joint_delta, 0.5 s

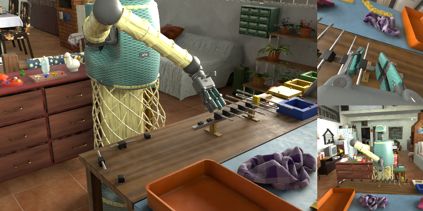R joints 112 17 54 119 41 65 116, 732 81 134, 75 10 -65, 13 -99 0, 42. Torso joints 635. Base. Camera 1850 -865 706, -80 47 -37, 50 87 0

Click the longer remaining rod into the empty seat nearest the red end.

R530598465557478490484500 B500500500
